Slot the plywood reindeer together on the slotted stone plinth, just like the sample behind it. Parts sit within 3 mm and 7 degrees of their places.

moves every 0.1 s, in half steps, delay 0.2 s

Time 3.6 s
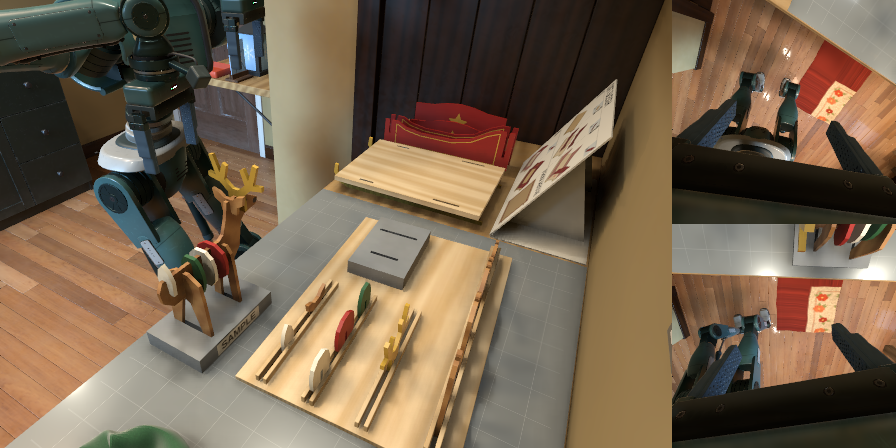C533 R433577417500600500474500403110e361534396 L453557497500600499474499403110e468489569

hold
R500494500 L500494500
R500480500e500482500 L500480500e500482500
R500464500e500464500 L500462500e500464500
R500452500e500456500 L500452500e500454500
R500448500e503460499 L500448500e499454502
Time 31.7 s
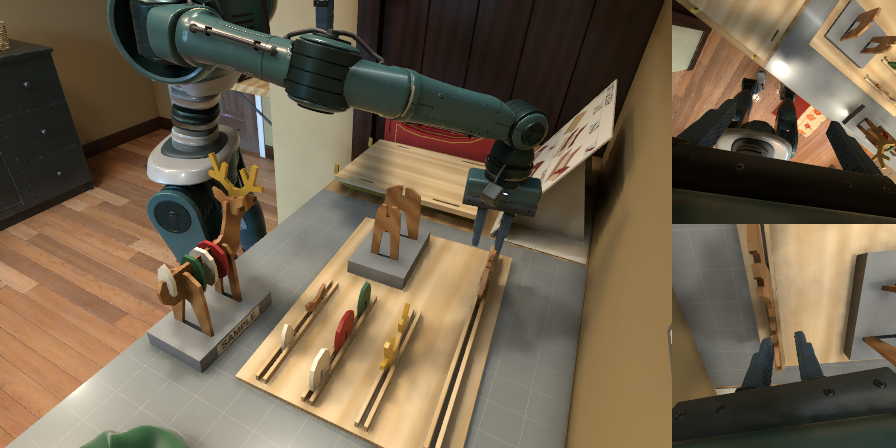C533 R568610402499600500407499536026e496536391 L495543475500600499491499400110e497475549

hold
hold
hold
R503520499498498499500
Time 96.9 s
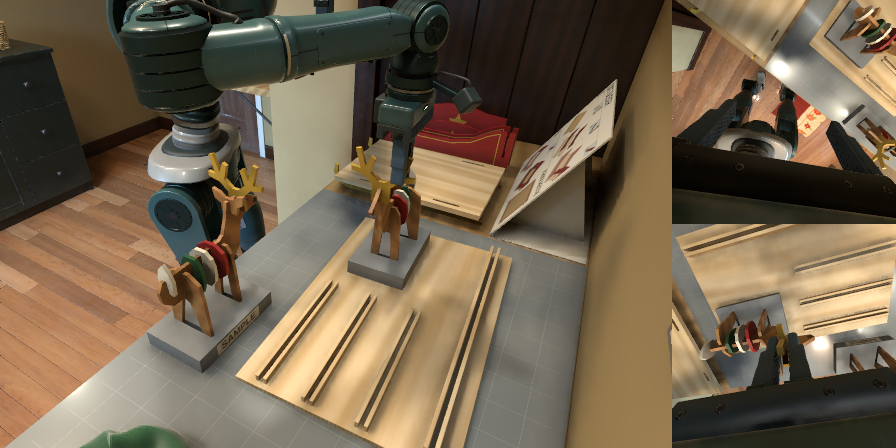C533 R525576398499600499455499411012e458526363 L495543475500600499491499400110e497474549

R500430500
R500416500500500500528
R497416501
R487424509500500500533
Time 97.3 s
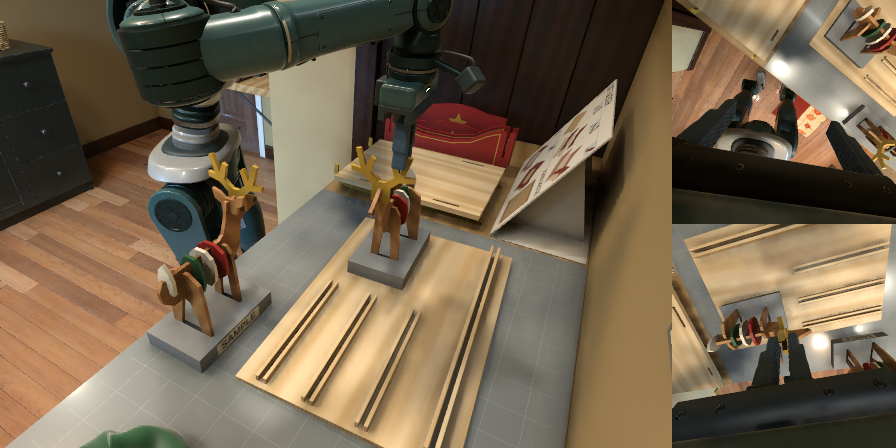C533 R525567398499600499455499411012e458524363 L495543475500600499491499400110e497474549

R471430517e495472502
R452442527499500502525
R437456535
R436470537
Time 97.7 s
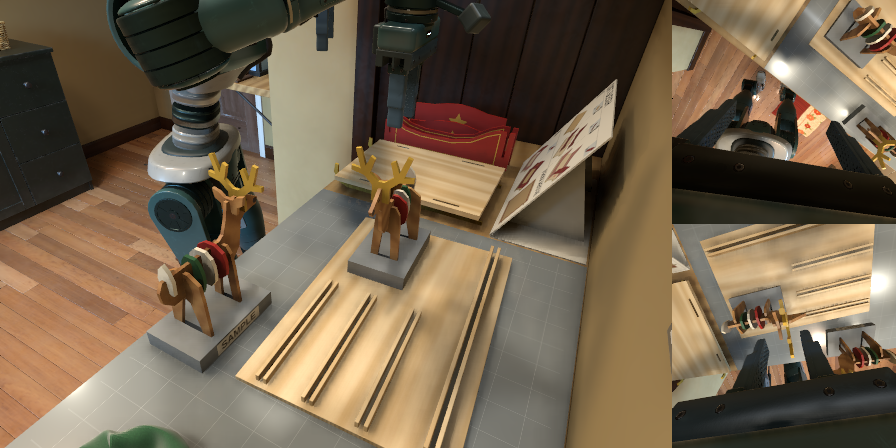C533 R522551400500600500455499411044e459519364 L495543475500600499491499400110e497474549

R446482531
R463490519
R484496510
R496500503
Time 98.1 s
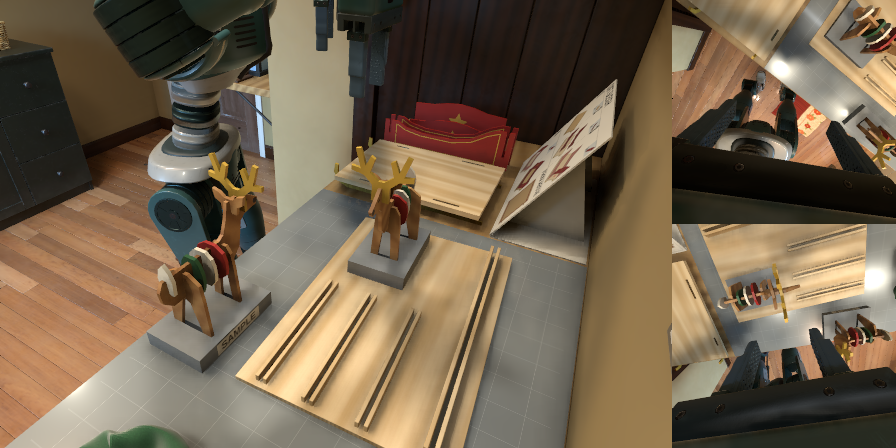C533 R510544406499600499455499411060e455517363 L495543475500600499491499400110e497474549

hold
hold
hold
hold
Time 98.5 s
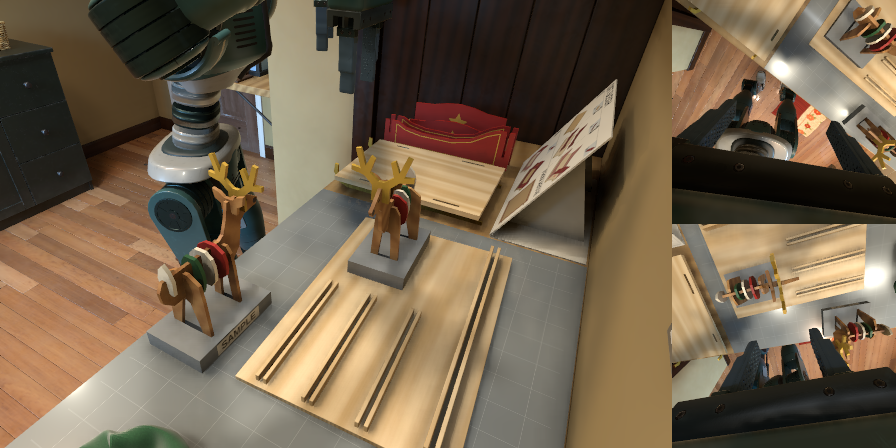C533 R508543408499600499455499411060e454517362 L495543475500600499491499400110e497474549

hold
hold
hold
hold
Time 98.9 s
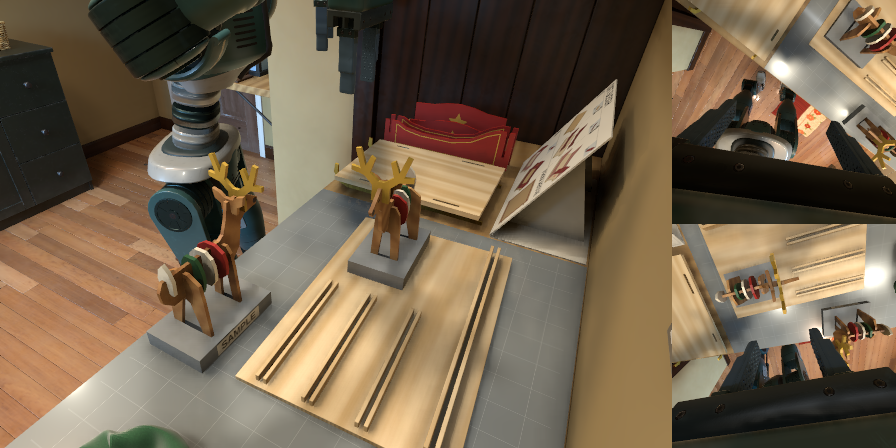C533 R508543408499600499455499411060e454517363 L495543475500600499491499400110e497474549

hold
hold
hold
hold
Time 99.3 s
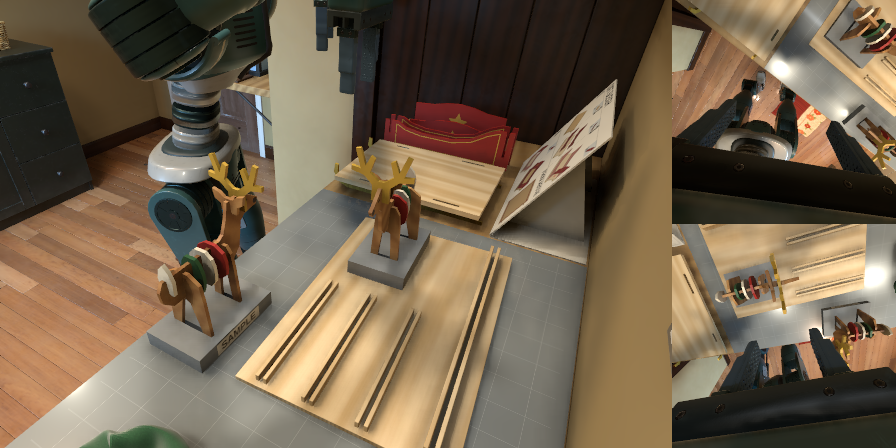C533 R508543408499600499455499411060e454517363 L495543475500600499491499400110e497474549

done
